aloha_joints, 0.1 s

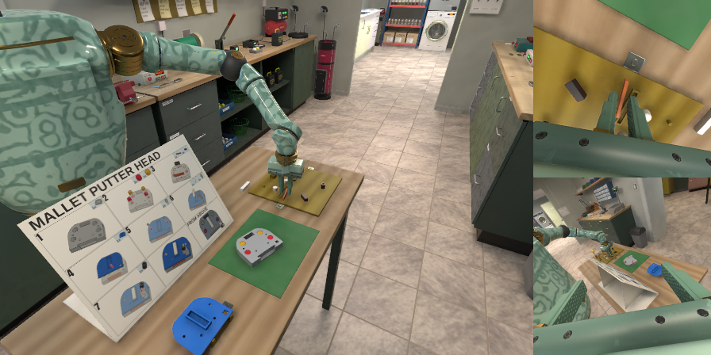R joints 3 59 27 120 -77 92 -64, 347 -283 432, 23 94 -26, 95 -28 -14, 110. L joints 51 75 -83 77 -111 65 -73, 357 555 25, -1 1 -100, -85 -53 0, 16. Torso joints 448. Base. Camera 939 -11 622, -64 53 -56, 65 76 -1
[0.896, 1.308, -1.456, 1.346, -1.940, 1.129, -1.275, 0.15, 0.059, 1.023, 0.479, 2.091, -1.342, 1.612, -1.121, 1.00, 0.448, 0.000, 0.000, 0.000]

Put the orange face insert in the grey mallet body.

[0.890, 1.304, -1.457, 1.341, -1.938, 1.121, -1.272, 0.15, 0.060, 1.023, 0.478, 2.091, -1.342, 1.612, -1.121, 1.00, 0.448, 0.000, 0.000, 0.000]
